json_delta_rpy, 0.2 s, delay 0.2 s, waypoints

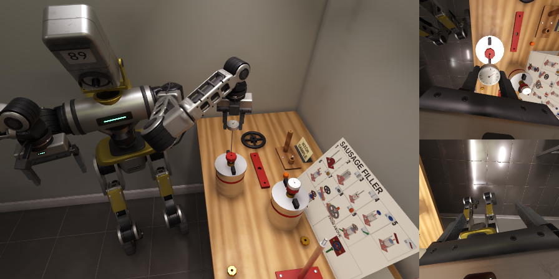R 295 -171 362, 0 0 -100, 0 -100 0, 110. L 280 376 357, -1 0 -100, 45 89 0, 42. Base. Camera 864 66 891, -69 26 -67, 37 93 -1

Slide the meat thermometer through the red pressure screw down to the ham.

{"right": {"position": {"x": -0.6, "y": -0.9, "z": -0.5}}, "left": {"position": {"x": -1.7, "y": 0.9, "z": -4.1}, "rotation": {"roll": -0.1, "pitch": -0.5, "yaw": -0.1}, "grip": 0.27}}
